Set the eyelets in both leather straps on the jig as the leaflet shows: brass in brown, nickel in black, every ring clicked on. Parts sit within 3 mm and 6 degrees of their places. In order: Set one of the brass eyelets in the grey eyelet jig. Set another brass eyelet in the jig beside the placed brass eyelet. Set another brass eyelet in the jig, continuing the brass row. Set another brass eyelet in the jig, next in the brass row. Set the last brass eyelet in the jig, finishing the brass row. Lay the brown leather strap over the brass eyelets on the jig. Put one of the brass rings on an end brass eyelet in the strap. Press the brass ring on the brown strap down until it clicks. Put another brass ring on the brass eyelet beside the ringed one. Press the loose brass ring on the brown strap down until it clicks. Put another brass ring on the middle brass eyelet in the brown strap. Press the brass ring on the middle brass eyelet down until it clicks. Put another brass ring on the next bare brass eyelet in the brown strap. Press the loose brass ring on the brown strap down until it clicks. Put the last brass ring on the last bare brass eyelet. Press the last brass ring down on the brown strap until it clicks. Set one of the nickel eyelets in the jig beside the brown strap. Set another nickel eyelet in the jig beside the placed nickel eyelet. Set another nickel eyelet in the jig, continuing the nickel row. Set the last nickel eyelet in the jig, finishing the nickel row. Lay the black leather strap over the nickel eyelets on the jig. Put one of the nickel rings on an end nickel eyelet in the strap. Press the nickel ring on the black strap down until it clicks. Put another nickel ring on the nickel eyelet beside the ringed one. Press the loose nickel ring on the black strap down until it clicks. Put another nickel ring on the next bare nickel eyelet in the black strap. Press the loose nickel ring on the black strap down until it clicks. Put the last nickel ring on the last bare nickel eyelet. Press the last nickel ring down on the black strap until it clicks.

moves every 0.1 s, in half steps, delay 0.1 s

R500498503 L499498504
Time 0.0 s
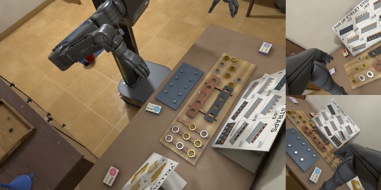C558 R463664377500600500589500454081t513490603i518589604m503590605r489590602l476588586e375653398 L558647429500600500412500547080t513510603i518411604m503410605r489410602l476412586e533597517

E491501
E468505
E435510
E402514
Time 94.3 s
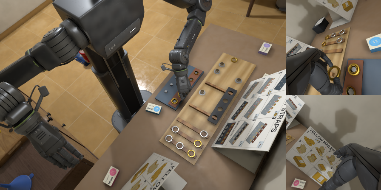C558 R422627284500600500573500432081t513490603i518589604m503590605r489590602l476588586e342615326 L508714372500600500488500599017t514482591i514441592m506462553r492465547l482465543e538653459

L499544541
L499532520
L498518507
hold
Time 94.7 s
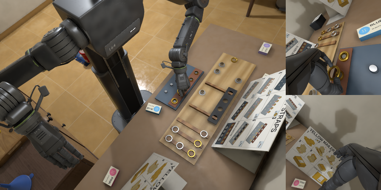C558 R422627284500600500573500432081t513490603i518589604m503590605r489590602l476588586e342615326 L508721378500600500488500599017t514482591i514441592m506462553r492465547l482465543e536652466

hold
hold
hold
L500508500
L499518498
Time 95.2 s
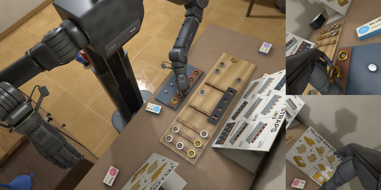C558 R422627284500600500573500432081t513490603i518589604m503590605r489590602l476588586e342615326 L508721378500600500488500599017t514482591i514441592m506462553r492465547l482465543e536653466

L499524498
L498522501
L499516503
L499512503t500496498i501506498r500499500
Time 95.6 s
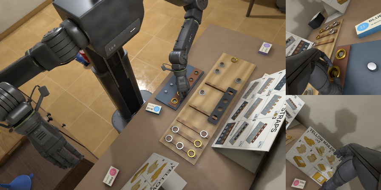C558 R422627284500600500573500432081t513490603i518589604m503590605r489590602l476588586e342615326 L508725378500600500488500599017t514482591i514441592m506462553r492465547l482465543e535654465

Lt500499499i500502499r500499500
Lt500501500i500499500r500501500
Lt500502500i500499500r500501500
Lt500503500i500498500
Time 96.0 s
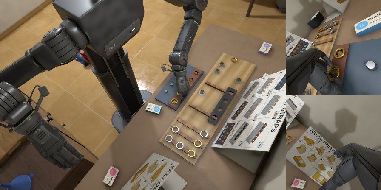C558 R422627284500600500573500432081t513490603i518589604m503590605r489590602l476588586e342615326 L508726378500600500488500599019t514483591i514440592m506462553r492465547l482465543e534655465

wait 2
Lt500499500i500499500m500501503r500500502l500500501
Lm500501506r500501503l500502504
L501494502m500501507r500501506l500501503
L501488504m500500506l501501505
L501486504m500500504
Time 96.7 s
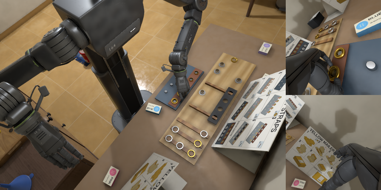C558 R422627284500600500573500432081t513490603i518589604m503590605r489590602l476588586e342615326 L508726378500600500488500599020t514484591i514438592m506464558r492466550l482467545e534655465

L501486504r499500503l501501503
hold
L499494503m500500501r500500502l500500501
Ll500500501
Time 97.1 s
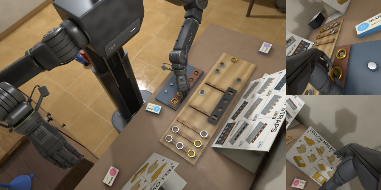C558 R422627284500600500573500432081t513490603i518589604m503590605r489590602l476588586e342615326 L508724378500600500488500599020t514484591i514438592m506464562r491466555l482467549e535654466

Lt500497500i500503500
Lt500495500i500505500
Lt500495500i500505500
Li500505500
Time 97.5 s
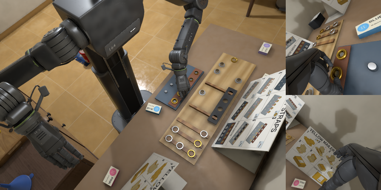C558 R422627284500600500573500432081t513490603i518589604m503590605r489590602l476588586e342615326 L508724378500600500488500599017t514482591i514440592m506464562r492466555l482467550e535654466

Lt500498500i500504500
Lt500498500
Lt500498500
Li500501500
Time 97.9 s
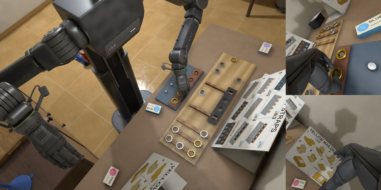C558 R422627284500600500573500432081t513490603i518589604m503590605r489590602l476588586e342615326 L508724378500600500488500599010t514478591i514446592m506464562r492466555l482467550e535654466

Lt500499499i500503499m500500499r500500499
Lt500499500i500500499m499500500r499500500
Lt501499500
Li500499500m500500501
hold
Lr501500500
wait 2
L501504502498500501500
L501508502t500501500i500498500
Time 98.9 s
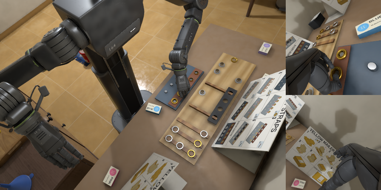C558 R422627284500600500573500432081t513490603i518589604m503590605r489590602l476588586e342615326 L508724378500600500488500599007t515475591i515446591m505464563r492466555l482467550e535654466

L499512503
L499512503
L499510503
L501512502
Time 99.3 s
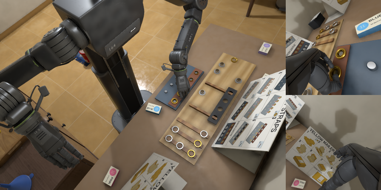C558 R422627284500600500573500432081t513490603i518589604m503590605r489590602l476588586e342615326 L508725378500600499488500599009t515476590i515445591m505464563r492466555l482467550e535654466

L501514502t500501501
L501518502t500503501i499498502
L501520502
L501522502t500504502
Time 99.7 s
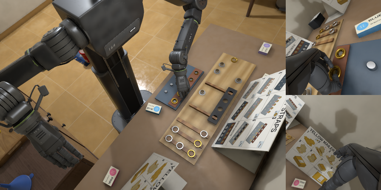C558 R421627284500600500573500432081t513490603i518589604m503590605r489590602l476588586e342615326 L508725378500600499488501599009t514476589i515445590m505464563r492466555l482467550e534654466

L501524504t500503503i499497504
L501524504
L501524504
Lt500497501i500502501m500500499r500500499l500500499
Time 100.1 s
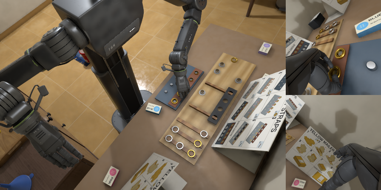C558 R421627284500600500573500432081t513490603i518589604m503590605r489590602l476588586e342615326 L508726378500600499488501599010t514477588i515445589m505464563r492466555l482467550e534655466

Lt501492499i501507499m500500497r500500497l500500498
Lt501489498i501510497
Lm500500497l501500498
Lt501494500i500505500m500500497r500500498l501500498
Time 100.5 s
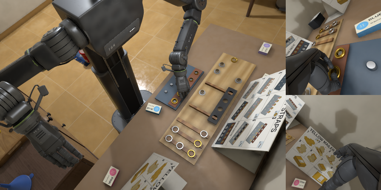C558 R421627284500600500573500432081t513490603i518589604m503590605r489590602l476588586e342615326 L508726378500600499488501599005t514473587i515448588m505464560r492466553l482467548e534655466

L501512508t501500502i500501502m500500498
L501498508t500505503i499496504m500500501r500500501l500500501
L501486508t500510505i498491506m500500504r499500503l500500503
L503472507t499512504i498490505
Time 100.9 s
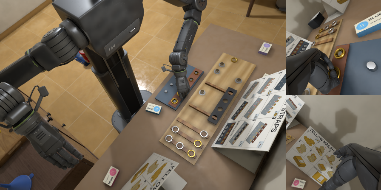C558 R421627284500600500573500432081t513490603i518589604m503590605r489590602l476588586e342615326 L508726378500600499488501599000t515469587i516451587m506464559r492466552l483467547e534655466

L503452497t499511504i498490504m500500503
L505430479t499510501i499490501r500500501l500500501e527476486
L509424445t499509501i499491500r500500501
L519436403t499507500
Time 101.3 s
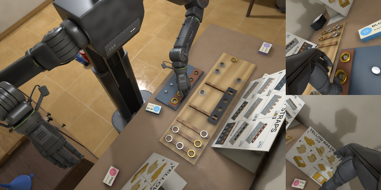C558 R422627284500600500573500432081t513490603i518589604m503590605r489590602l476588586e342615326 L508718376500600499488501599019t514483591i514438592m506464562r491466555l482467550e536653466

L525456369
L530476347
L531488340
L533496338e493506353
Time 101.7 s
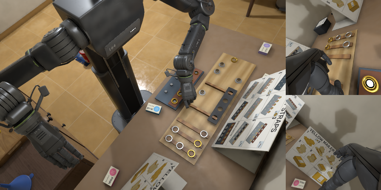C558 R422627284500600500573500432081t513490603i518589604m503590605r489590602l476588586e342615326 L513711355500600500488500599027t513488591i513433591m506464562r491466555l482467550e540654450

L531502339e484498350
L531508339
L530516349
L526528366
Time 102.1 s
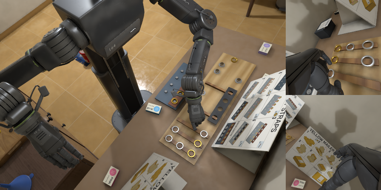C558 R422627284500600500573500432081t513490603i518589604m503590605r489590602l476588586e342615326 L517712328499600501489499599027t513488591i513433591m506464562r491466555l482467550e537654425

L521538398
L513548437
L508542469
L503528492
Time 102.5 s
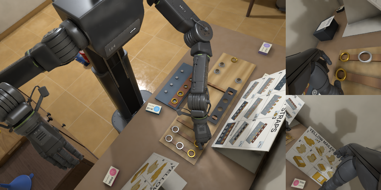C558 R422627284500600500573500432081t513490603i518589604m503590605r489590602l476588586e342615326 L520718311499600500489500599027t513488591i513433591m506464562r491466555l482467550e530653407

hold
hold
hold
hold
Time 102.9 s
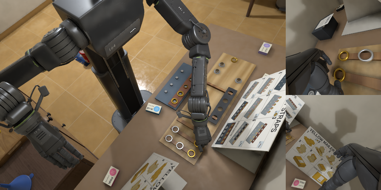C558 R422627284500600500573500432081t513490603i518589604m503590605r489590602l476588586e342615326 L521721311500600500488500599027t513488591i513433591m506464562r491466555l482467550e527654405

L498516501
L498532501t501497500i500503500
L498536501t501494500i500505500
L499530503
L499518503i500505500
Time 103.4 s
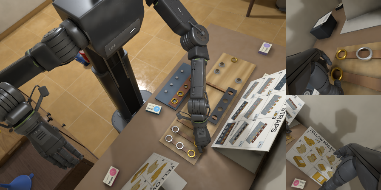C558 R422627284500600500573500432081t513490603i518589604m503590605r489590602l476588586e342615326 L521725310500600500488500599023t513486591i513435591m506464562r491466555l482467550e525656404

L499510503i501505500
Li501505500
Lt499503500i500501500
L501500504t500500499i500502499m500500499r500500499l500500499
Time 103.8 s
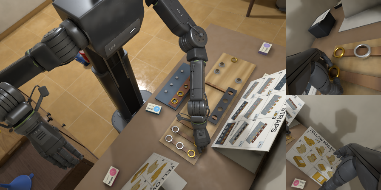C558 R422627284500600500573500432081t513490603i518589604m503590605r489590602l476588586e342615326 L520727310500600500488500599018t514483591i514440592m506464562r491466555l482467550e524656404

Lt500496499i500505498m500500497r500500497l500500498
Li501505498l501500498
Lt501493499i501507498m500500497l501500498
Lm500500497r500500498l501499498
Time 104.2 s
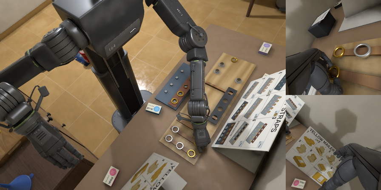C558 R422627284500600500573500432081t513490603i518589604m503590605r489590602l476588586e342615326 L521727311500600500488500599017t513483590i514441591m506464560r491466553l482467548e524656404

Lt501493498r500500498
L499492503m500500497r500500498l500500498
L499482503i501508498r500500498l500500498
L501466502
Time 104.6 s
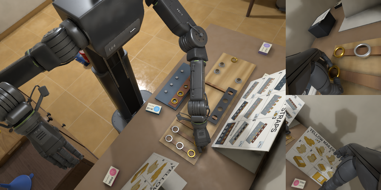C558 R422627284500600500573500432081t513490603i518589604m503590605r489590602l476588586e342615326 L521727311500600500488500599017t514482591i514441591m506464557r492466551l483466547e524656404

L500452504m500500498r500499498l500500498
L499436520e540480526
L497426542
L495434581t500494498m500499498r500499498l500499499
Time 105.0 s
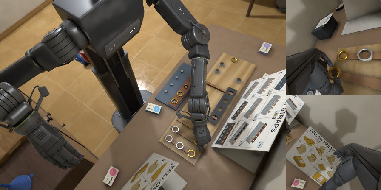C558 R422627284500600500573500432081t513490603i518589604m503590605r489590602l476588586e342615326 L521720311500600499488501599017t514482591i514441592m506464554r492466549l482467544e528655406

L493452616
L491472645
L489486658
L487496663503500501500
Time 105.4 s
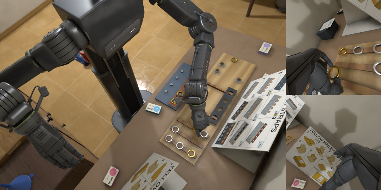C558 R422627284500600500573500432081t513490603i518589604m503590605r489590602l476588586e342615326 L520712327500600499488501599017t514482591i514441592m506463553r492465547l482466543e537654422

L485502664
L487504663e513476642
L487506663e507466643
L487510663e499458639
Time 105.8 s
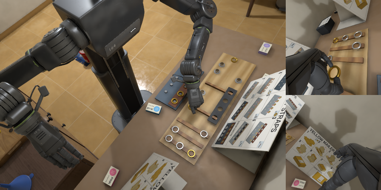C558 R422627284500600500573500432081t513490603i518589604m503590605r489590602l476588586e342615326 L518711353500600499488501599017t514482591i514441592m506463553r492465547l482466543e541653446

L488516659
L489526641
L490534619
L493544582
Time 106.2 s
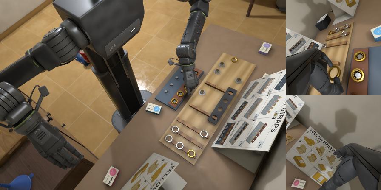C558 R422627284500600500573500432081t513490603i518589604m503590605r489590602l476588586e342615326 L517713376500600500488500599017t514482591i514441592m506463553r492465547l482466543e540646468

L495546549
L498536522
hold
hold
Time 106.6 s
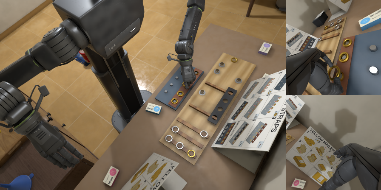C558 R422627284500600500573500432081t513490603i518589604m503590605r489590602l476588586e342615326 L516720389500600500488500599017t514482591i514441592m506463553r492465547l482466543e537644476

hold
hold
L500508500
L502518499
L502522499
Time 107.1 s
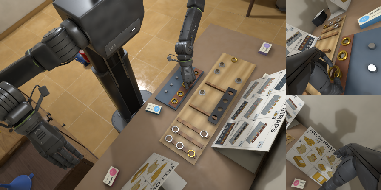C558 R422627284500600500573500432081t513490603i518589604m503590605r489590602l476588586e342615326 L516722389500600500488500599017t514482591i514441592m506463553r492465547l482466543e537645476

L500520500
L499516503
L499514503t499495499i501506498r500499500l500499500
Lt500498499i501502499l500499500
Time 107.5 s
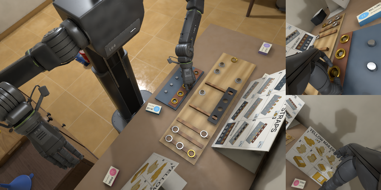C558 R422627284500600500573500432081t513490603i518589604m503590605r489590602l476588586e342615326 L516725389500600500488500599017t514482591i514441592m506463553r492465547l482466543e536647475

Lt500501500i500499500r500501500l500501500
Lt500502500r500501500l500501500
Lt500503500i499498500
hold
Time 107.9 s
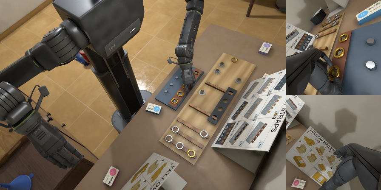C558 R422627284500600500573500432081t513490603i518589604m503590605r489590602l476588586e342615326 L516726389500600500488500599019t514483591i514440592m506463553r492465547l481466543e536647475

Li500498500
Lt500499500m500500502r500500501l501500501
Li500499500m500500505r500501503l501502502
L501494502m500501507l501501504
L501488502m500501506r500501506
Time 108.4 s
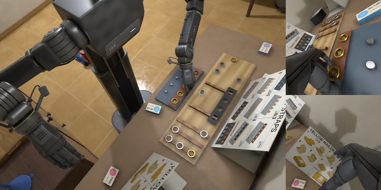C558 R422627284500600500573500432081t513490603i518589604m503590605r489590602l476588586e342615326 L516726389500600500488500599021t514484591i514438592m506463554r492465548l482467544e536647475

L501486502m500500505
L501486502l500500501
Ll500500501
Lr500500501l500500501
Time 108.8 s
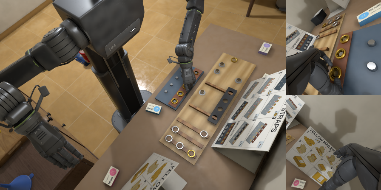C558 R422627284500600500573500432081t513490603i518589604m503590605r489590602l476588586e342615326 L516724389500600500488500599020t514484591i514438592m506463561r492467554l482467547e537646475

Lr500500501l500500501
Lt500497500i500503500l500500502
L499498503t500495500i500505500
Li500505500
Li501505500
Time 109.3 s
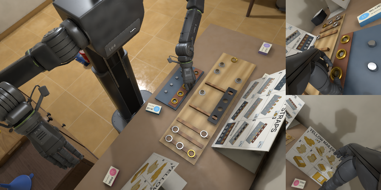C558 R422627284500600500573500432081t513490603i518589604m503590605r489590602l476588586e342615326 L516724389500600500488500599017t514482591i514440592m506463562r492467555l482467549e537646475

Lt500498500i500504500
Li500503500
Lt500498500i500502500
Lt500498499
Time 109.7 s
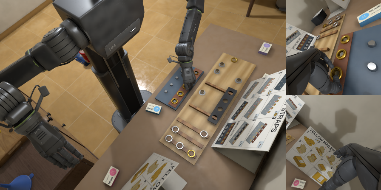C558 R422627284500600500573500432081t513490603i518589604m503590605r489590602l476588586e342615326 L516724389500600500488500599010t514477591i515446592m506463562r492467555l482467550e537646475

Li500503499
Li500500499
Li500502499
Lt501499500i500499500
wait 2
L501504502
L499510503499500498500t500501500i500498500
L499512503
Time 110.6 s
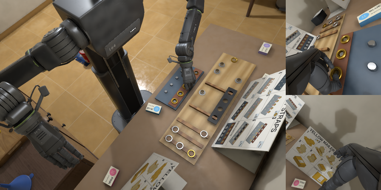C558 R422627284500600500573500432081t513490603i518589604m503590605r489590602l476588586e342615326 L516724389500600500488500599008t515475590i515446591m506463562r492467555l482467550e537646475

L499512503
L501510502
L501512502
L501514502i499499502
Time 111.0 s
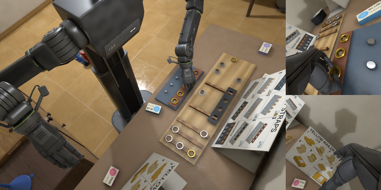C558 R421627284500600500573500432081t513490603i518589604m503590605r489590602l476588586e342615326 L516725389501600500488500599009t515476589i515445590m506463562r492467555l482467550e536647475

L501518502t499503502i499497503
L501520502
L501522502t499504502i499496503
L501524502t499504503
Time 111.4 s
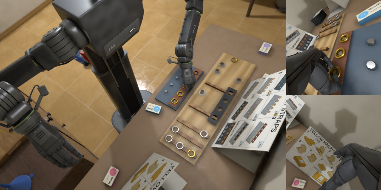C558 R421627284500600500573500432081t513490603i518589604m503590605r489590602l476588586e342615326 L516725389501600499488501599009t514476589i515446590m506463562r492467555l482467550e536647475

L501526504i498495504
Li498494505
Li498493505
Lt500504505i498493506
Li498492506
hold
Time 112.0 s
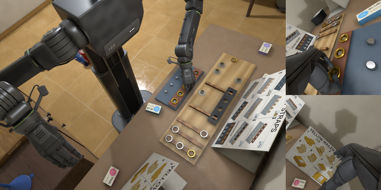C558 R421627284500600500573500432081t513490603i518589604m503590605r489590602l476588586e342615326 L516726389501600499488501599009t514477588i515446589m506463562r492467555l482467550e536647475

Lt500505506i497491507
L501518504t500508506i497488507
L501506504t500509506i497487506
L501494504t500510506i497486506
L501482504t500511505i497485506
